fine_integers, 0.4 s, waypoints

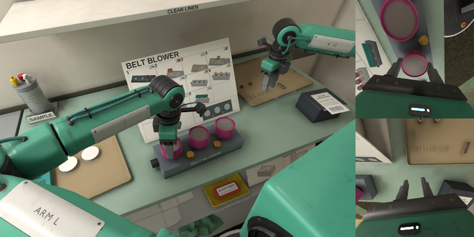R 486 -338 121, -1 0 -100, 5 -100 0, 34. L 465 117 90, 1 0 -100, -83 56 -1, 67. Base. Camera 96 294 610, 62 -35 -70, -52 -85 -4
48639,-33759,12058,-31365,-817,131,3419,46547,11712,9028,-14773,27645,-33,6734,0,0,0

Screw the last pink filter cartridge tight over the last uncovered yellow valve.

48645,-33769,12061,-31360,-817,135,3419,46580,11732,8666,-15405,27302,-5,6142,11,-4,1
